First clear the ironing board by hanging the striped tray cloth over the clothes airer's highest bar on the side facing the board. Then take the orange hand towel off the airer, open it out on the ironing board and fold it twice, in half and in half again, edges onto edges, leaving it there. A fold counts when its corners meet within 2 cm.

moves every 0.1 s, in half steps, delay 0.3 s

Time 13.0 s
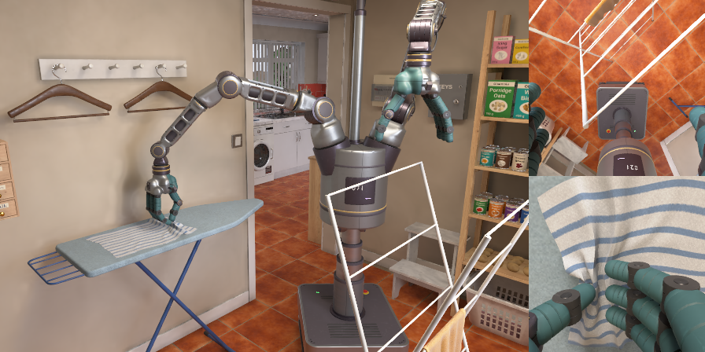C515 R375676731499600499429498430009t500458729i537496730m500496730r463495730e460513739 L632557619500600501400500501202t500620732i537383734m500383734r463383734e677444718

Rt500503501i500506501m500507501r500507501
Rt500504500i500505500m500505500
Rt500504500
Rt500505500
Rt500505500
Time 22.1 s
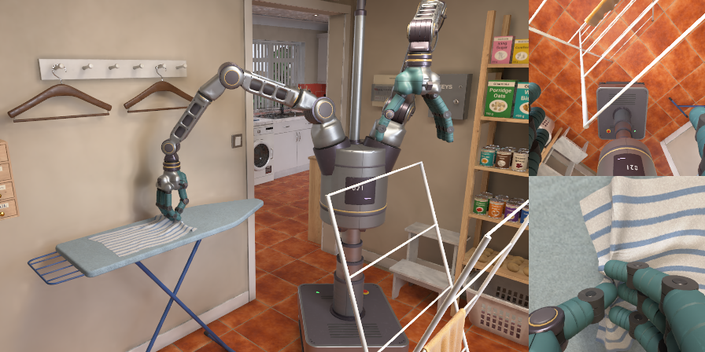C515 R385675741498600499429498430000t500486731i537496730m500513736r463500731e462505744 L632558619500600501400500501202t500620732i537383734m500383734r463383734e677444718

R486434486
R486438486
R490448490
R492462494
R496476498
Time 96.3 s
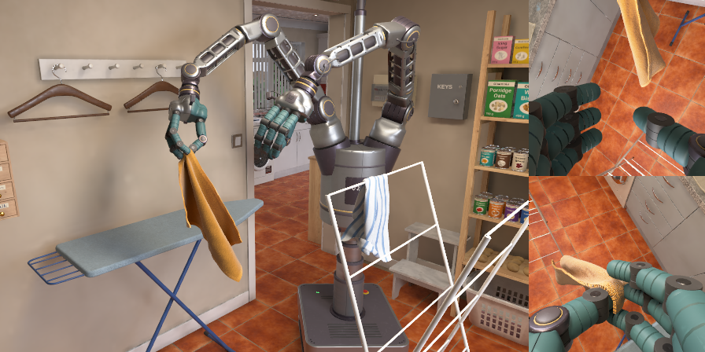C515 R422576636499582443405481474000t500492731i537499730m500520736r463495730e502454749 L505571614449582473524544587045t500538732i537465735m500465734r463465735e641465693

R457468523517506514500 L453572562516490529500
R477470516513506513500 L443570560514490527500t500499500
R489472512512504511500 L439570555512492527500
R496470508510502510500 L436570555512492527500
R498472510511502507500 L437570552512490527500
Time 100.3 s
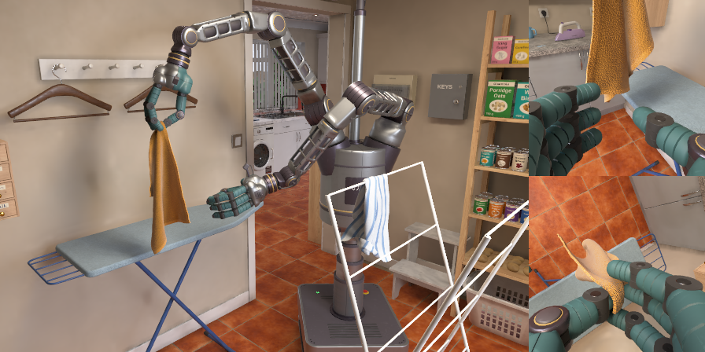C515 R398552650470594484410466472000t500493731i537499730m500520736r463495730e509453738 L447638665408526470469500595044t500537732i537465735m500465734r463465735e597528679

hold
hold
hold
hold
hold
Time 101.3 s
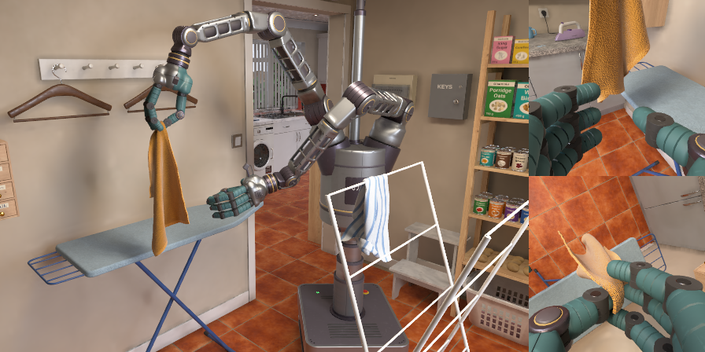C515 R398552650470594484410466472000t500493731i537499730m500520736r463495730e509453738 L447638665408526470469500595044t500537732i537465735m500465734r463465735e597528679

hold
hold
hold
hold
hold
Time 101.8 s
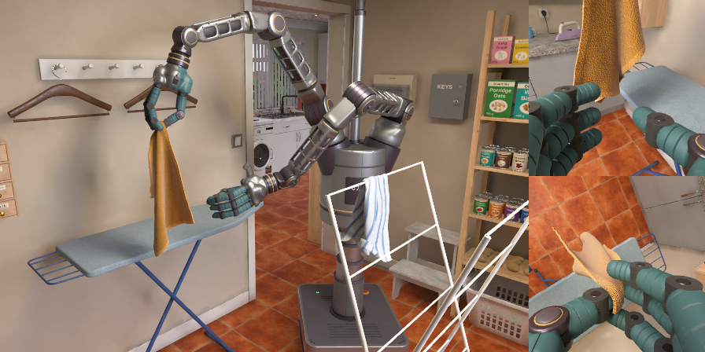C515 R398552650470594484410466472000t500493731i537499730m500520736r463495730e509453738 L447638665408526470469500595044t500537732i537465735m500465734r463465735e597528679

hold
hold
hold
hold
hold
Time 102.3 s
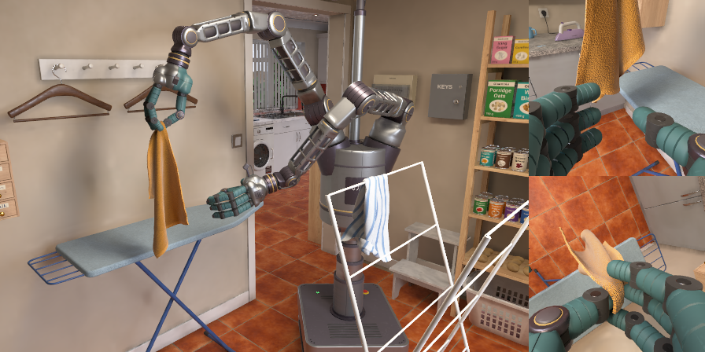C515 R398552650470594484410466472000t500493731i537499730m500520736r463495730e509453738 L447638665408526470469500595044t500537732i537465735m500465734r463465735e597528679

hold
hold
hold
hold
hold
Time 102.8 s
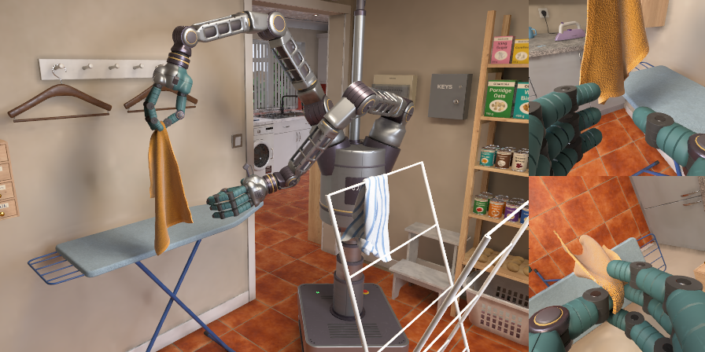C515 R398552650470594484410466472000t500493731i537499730m500520736r463495730e509453738 L447638665408526470469500595044t500537732i537465735m500465734r463465735e597528679

hold
hold
hold
hold
hold
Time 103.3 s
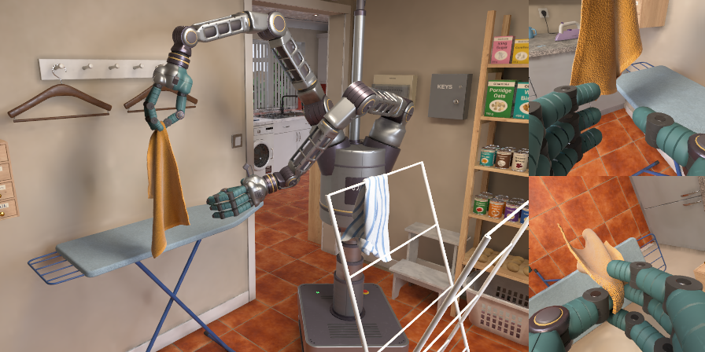C515 R398552650470594484410466472000t500493731i537499730m500520736r463495730e509453738 L447638665408526470469500595044t500537732i537465735m500465734r463465735e597528679

hold
hold
hold
hold
hold
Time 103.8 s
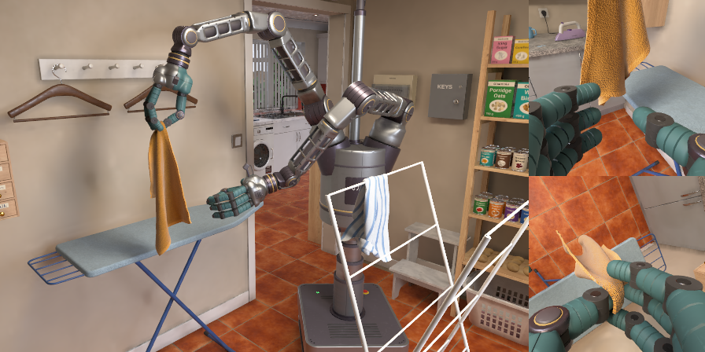C515 R398552650470594484410466472000t500493731i537499730m500520736r463495730e509453738 L447638665408526470469500595044t500537732i537465735m500465734r463465735e597528679

hold
hold
hold
hold
hold
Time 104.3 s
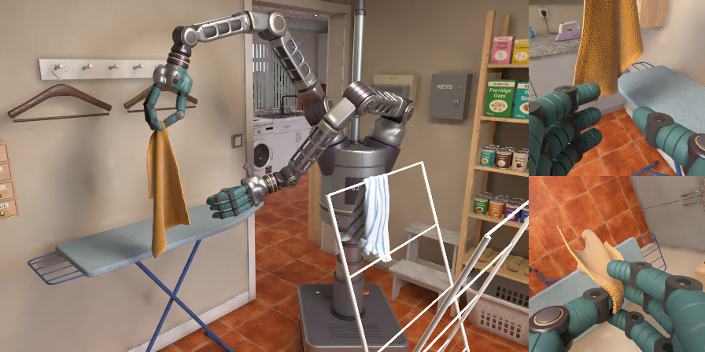C515 R398552650470594484410466472000t500493731i537499730m500520736r463495730e509453738 L447638665408526470469500595044t500537732i537465735m500465734r463465735e597528679

hold
hold
hold
hold
hold
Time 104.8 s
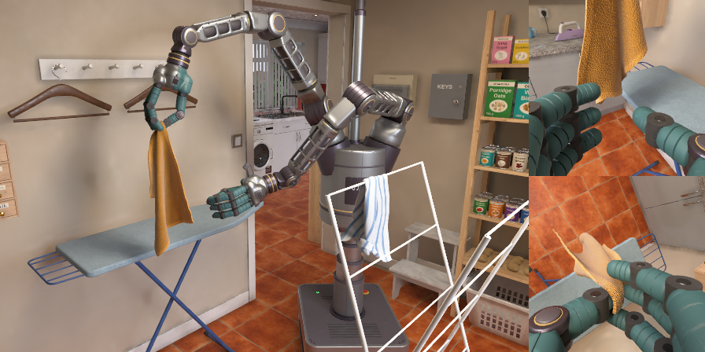C515 R398552650470594484410466472000t500493731i537499730m500520736r463495730e509453738 L447638665408526470469500595044t500537732i537465735m500465734r463465735e597528679

hold
hold
hold
hold
hold
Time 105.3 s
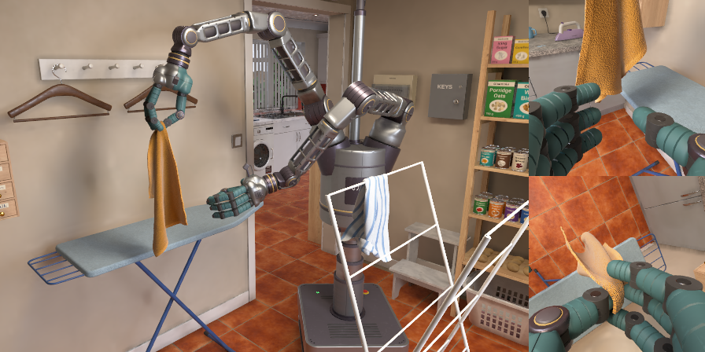C515 R398552650470594484410466472000t500493731i537499730m500520736r463495730e509453738 L447638665408526470469500595044t500537732i537465735m500465734r463465735e597528679

hold
hold
hold
hold
hold
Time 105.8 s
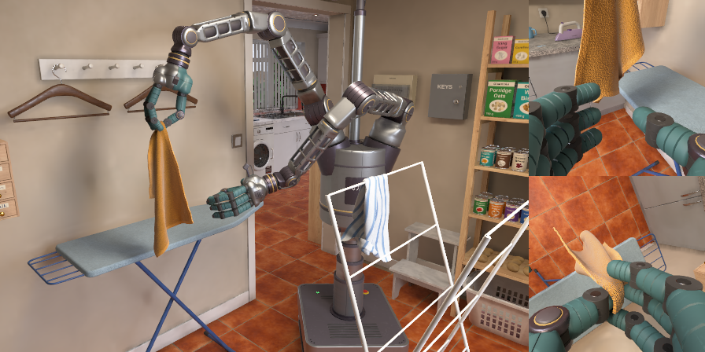C515 R398552650470594484410466472000t500493731i537499730m500520736r463495730e509453738 L447638665408526470469500595044t500537732i537465735m500465734r463465735e597528679

hold
hold
hold
hold
hold
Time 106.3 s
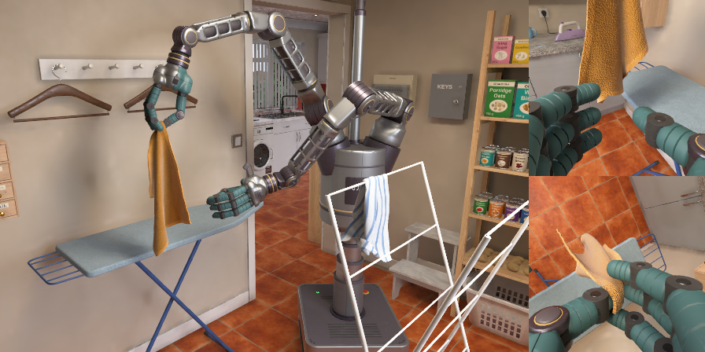C515 R398552650470594484410466472000t500493731i537499730m500520736r463495730e509453738 L447638665408526470469500595044t500537732i537465735m500465734r463465735e597528679

hold
hold
hold
hold
hold
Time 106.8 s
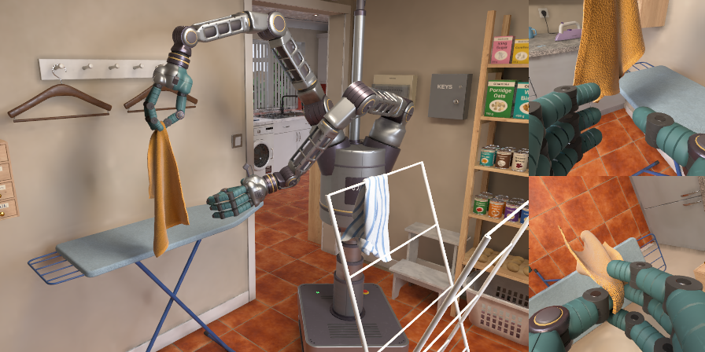C515 R398552650470594484410466472000t500493731i537499730m500520736r463495730e509453738 L447638665408526470469500595044t500537732i537465735m500465734r463465735e597528679

hold
hold
hold
hold
hold
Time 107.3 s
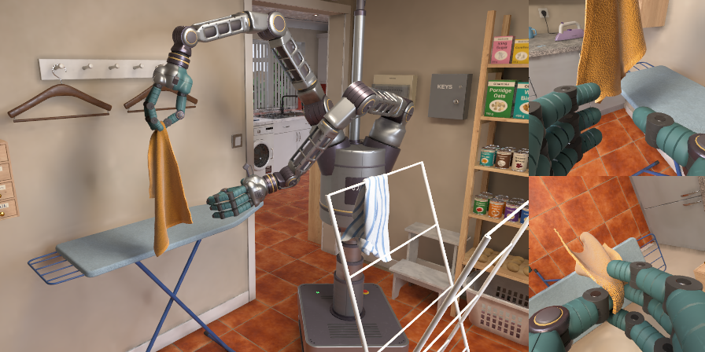C515 R398552650470594484410466472000t500493731i537499730m500520736r463495730e509453738 L447638665408526470469500595044t500537732i537465735m500465734r463465735e597528679

hold
hold
hold
hold
hold
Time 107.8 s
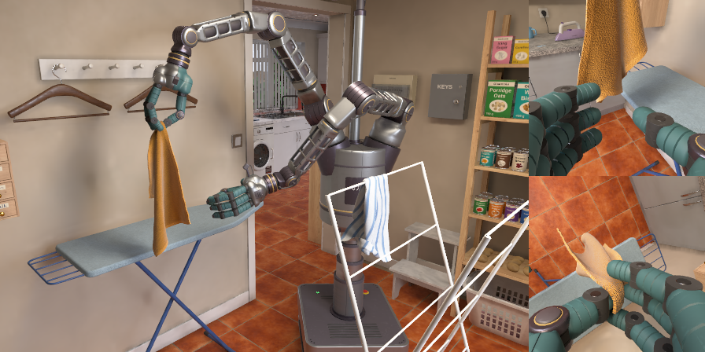C515 R398552650470594484410466472000t500493731i537499730m500520736r463495730e509453738 L447638665408526470469500595044t500537732i537465735m500465734r463465735e597528679

hold
hold
hold
hold
hold
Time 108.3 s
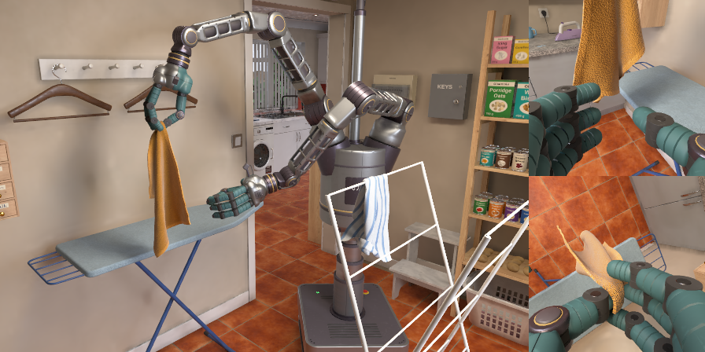C515 R398552650470594484410466472000t500493731i537499730m500520736r463495730e509453738 L447638665408526470469500595044t500537732i537465735m500465734r463465735e597528679

hold
hold
hold
hold
hold
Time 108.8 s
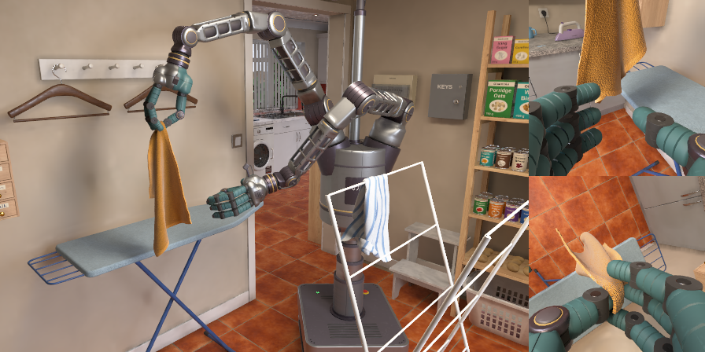C515 R398552650470594484410466472000t500493731i537499730m500520736r463495730e509453738 L447638665408526470469500595044t500537732i537465735m500465734r463465735e597528679

R503494503500496500500 L501496502498502501500
R500494503500492500500 L503496500
R500494503500486500500 L503496497500504503500
R498494501500482500500 L503494497501506502500
R498492501498480501500 L505494496500508503500
R498492501498480501500 L505494496500508503500
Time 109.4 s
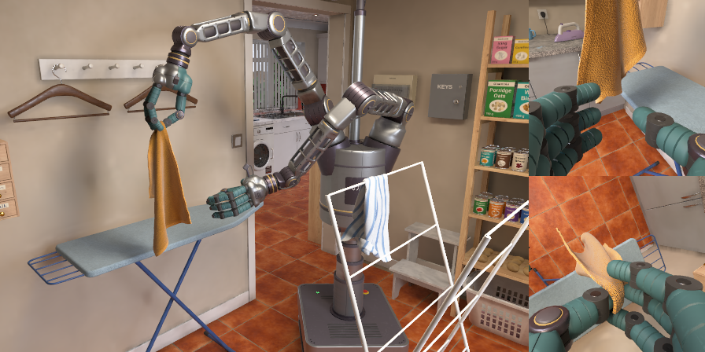C515 R398552650470594483411467469000t500493731i537499730m500520736r463495730e508453738 L447638665408525471470500595044t500537732i537465735m500465734r463465735e598529678

R500494503500480500500 L505498496500508503500
R498494501500482500500 L502494496500508503500
R496494501500482500500 L502496496500508503500
R497494503498480501500 L503494495500508503500
R498494501498480501500 L503494497498508501500
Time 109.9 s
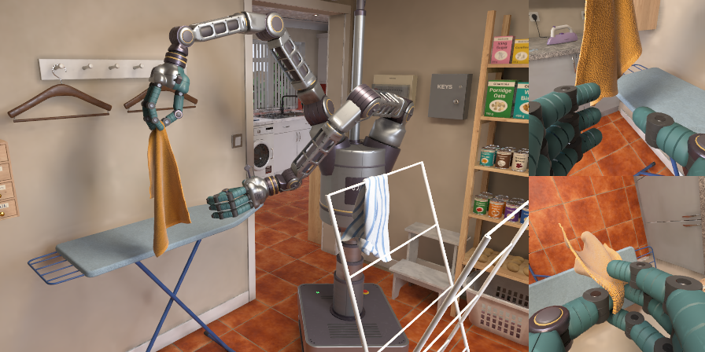C515 R397552649474594478418466453000t500493731i537499730m500521736r463495730e506454740 L447638664406524477476500597044t500537732i537465735m500465734r463465735e602532675

R500494503500480500500 L505494496498506501500
R498492501500480500500 L505494496500506503500
R497494503500482500500 L503494495500508503500
R498496501498482501500 L502494496500508503500
R497496503498480501500 L503494495500508503500
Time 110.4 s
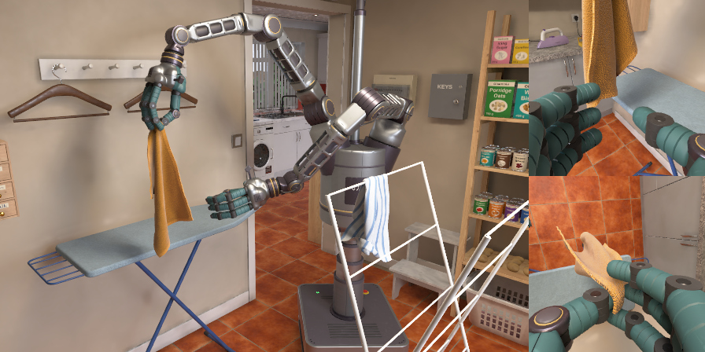C515 R396551649478594474428466439000t500493730i537499730m500521736r463495730e503456740 L447638662404522483482500598044t500537732i537465735m500465734r463465735e606535672

R498494501500480500500 L505494496500508503500
R498494501500480500500 L505496496500506503500
R497494500500480500500 L503496497500506503500
R497494503500482500500 L502494496500508503500
R497494503498482501500 L502494496500508503500
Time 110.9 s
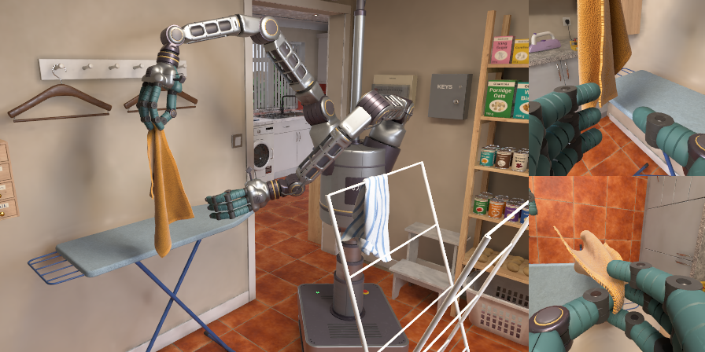C515 R394551648483594470440466427000t500493730i537499730m500521736r463495730e500458740 L447637661403520490489500599044t500537732i537465735m500465734r463465735e610539669

R500496503500482500500 L505496496500506503500
R498494501499484498500 L506494498500506503500
R500492500499488498500 L504494499
L503496500498502501500
R504496505
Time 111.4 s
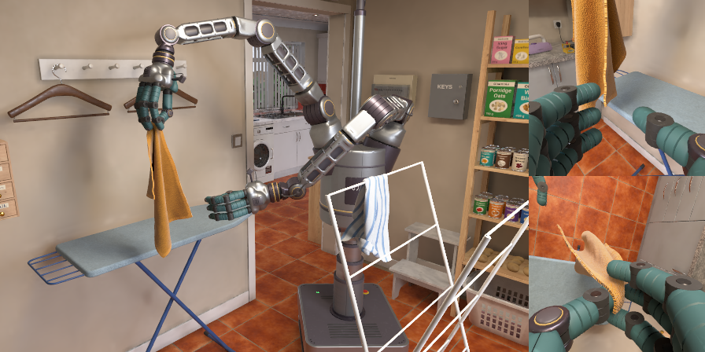C515 R393551648488594468453466419000t500493730i537499730m500521736r463495730e497461740 L447637659402518495495500600044t500537732i537465735m500465734r463465735e612542667

Rm500483494
L503494503
hold
hold
R503498503
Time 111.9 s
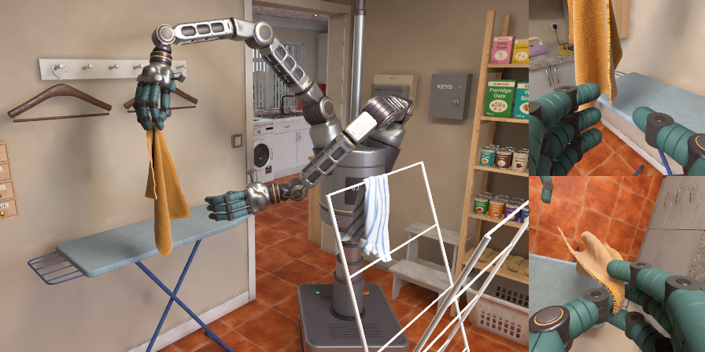C515 R393551648490594467457466416000t500493730i537499730m500521736r463495730e495462739 L447637659402518497497500600044t500537732i537465735m500465734r463465735e613543667

L501494502
R503496503
hold
hold
hold
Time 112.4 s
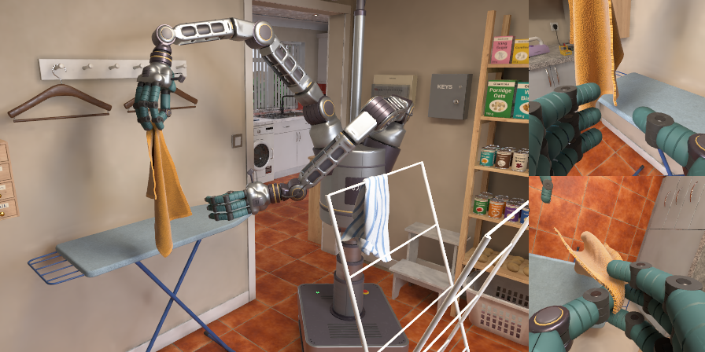C515 R393551648490594467457466416000t500493730i537499730m500521736r463495730e495462739 L447637659402518497497500600044t500537732i537465735m500465734r463465735e613543667

hold
hold
hold
hold
hold
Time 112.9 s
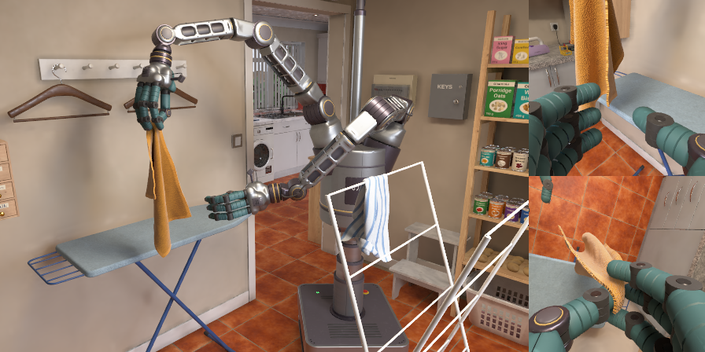C515 R393551648490594467457466416000t500493730i537499730m500521736r463495730e495462739 L447637659402518497497500600044t500537732i537465735m500465734r463465735e613543667

hold
hold
hold
hold
hold
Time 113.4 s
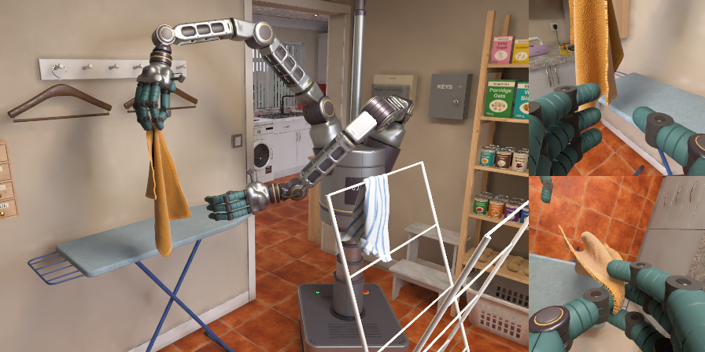C515 R393551648490594467457466416000t500493730i537499730m500521736r463495730e495462739 L447637659402518497497500600044t500537732i537465735m500465734r463465735e613543667

hold
hold
hold
L490498500
L475504498500500503500
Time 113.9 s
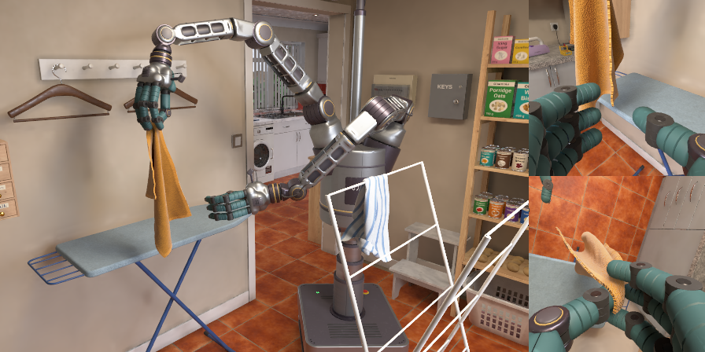C515 R393551648490594467457466416000t500493730i537499730m500521736r463495730e495462739 L447637659402518497497500600044t500537732i537465735m500465734r463465735e613543667

L455510496
L445516493501500504500
L437516490499498506500
L437516490499498506500
L444510492
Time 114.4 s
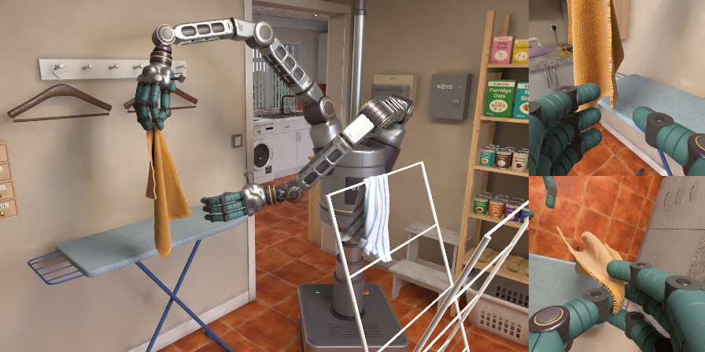C515 R393551648490594467457466416000t500493730i537499730m500521736r463495730e495462739 L440639658401516498498500600044t500537732i537465735m500465734r463465735e607550670

L454506494500496503500
L459502497
R505494503500498500500 L462502501
L466500500
R503496503 L473500502
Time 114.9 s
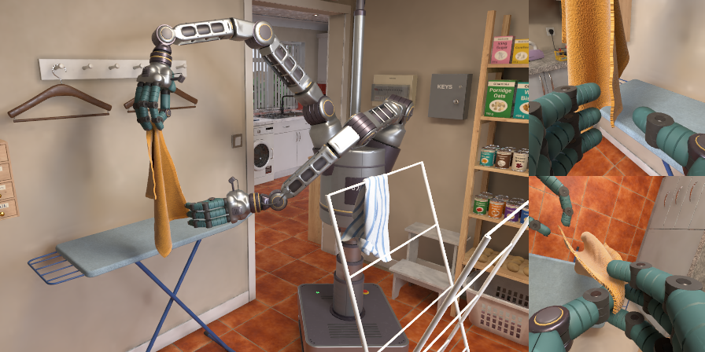C515 R393551648490594467457466416000t500493730i537499730m500521736r463495730e496462739 L425643655401512498498499600044t500537732i537465735m500465734r463465735e595562679

L486498501
hold
L503494503
hold
hold
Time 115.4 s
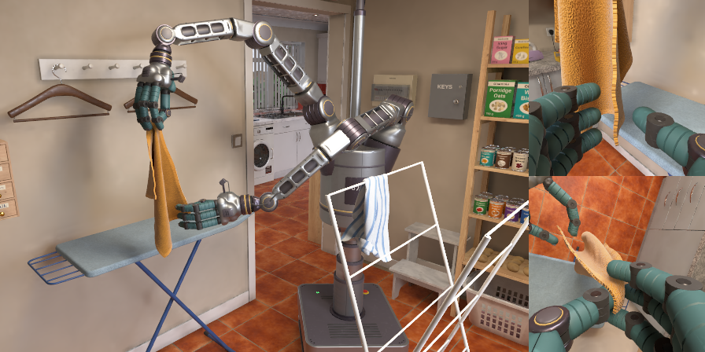C515 R393551648490594467458466416000t500493730i537499730m500521736r463495730e495462739 L417644655401512497497500600044t500537732i537465735m500465734r463465735e590566683

hold
hold
L505496503
hold
hold
hold
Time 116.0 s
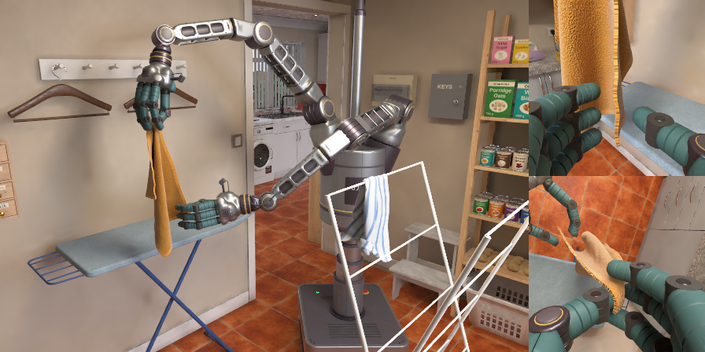C515 R393551648490594467458466416000t500493730i537499730m500521736r463495730e495462739 L417644655401512497497500600044t500537732i537465735m500465734r463465735e590566683

L503496503
hold
hold
hold
Lt500497500i500505500m500504500r500505500
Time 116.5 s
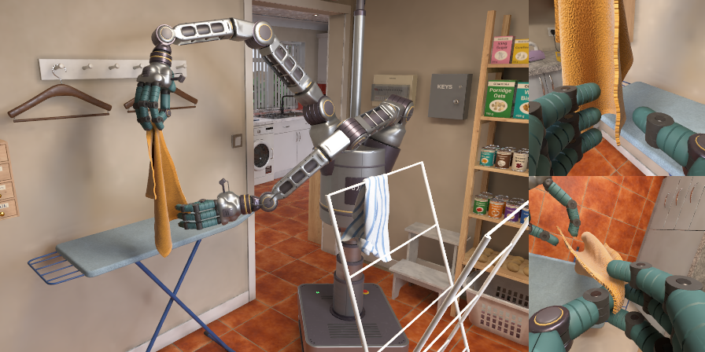C515 R393551648490594467458466416000t500493730i537499730m500521736r463495730e495462739 L417644654401512497497500600044t500537732i537465735m500465734r463465735e590566683

Lt500496500i500506500m500505500r500506500
Lt500496500i500506500m500505500r500506500
Lt500496500i500506499m500505500r500506499
Lt500496500i500506499m500505500r500506499
Lt500496500i500505500m500505500r500505500
Lt500496500i500504500m500505500r500504500
Lt500496500i500504500m500505500r500504500
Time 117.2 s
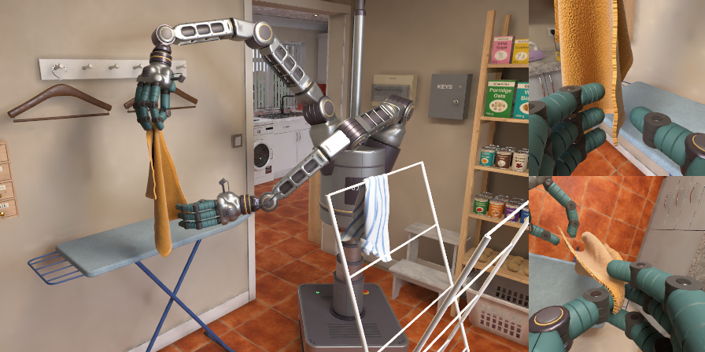C515 R393551648490594467458466416000t500493730i537499730m500521736r463495730e495462739 L417644654401512497497500600032t500532731i537473735m500472734r463473734e590566683

Lt500496500i500505500m500505500r500505500
Lt500496500i500505500m500505500
Lt500496500i500505500m500505500r500504500
Lt500496500i500505500m500505500r500505500
Lt500496500i500505500m500505500
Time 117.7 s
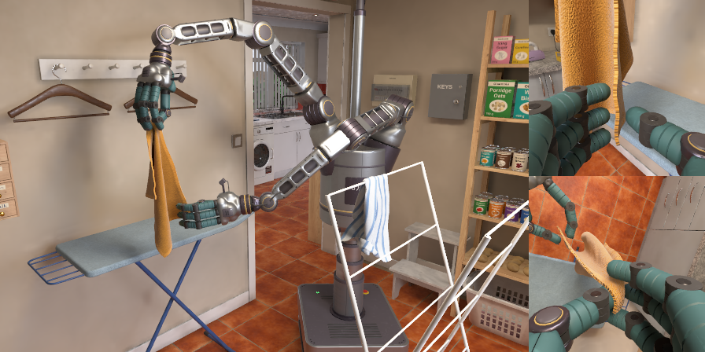C515 R393551648490594467458466416000t500493730i537499730m500521736r463495730e495462739 L417644654401512497497500600020t500527731i537480734m500479735r463480734e590566683

Lt500496500i500505500m500505500r500505500
Lt500496500i500505500m500505500r500505500
Lt500496500i500505500m500505500r500505500
Lt500496500i500505500m500505500r500505500
Lt500496500i500505500m500506500r500505500
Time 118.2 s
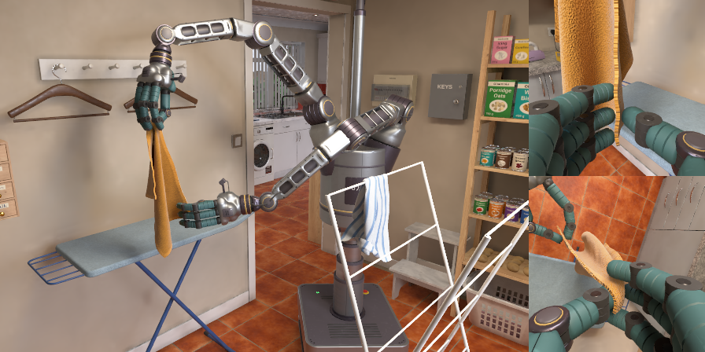C515 R393551648490594467458466416000t500493730i537499730m500521736r463495730e495462739 L417644654401512497497500600007t500521731i537487735m500486735r463486734e590566683

Lt500495500r500504500
Lt500497499i500501500m500503499r500501500
Lt500489495i500505498m500508496r500504498
Lt500482492i500508497m500512495r500508497
Lt500478490i500510496m500514494r500509496
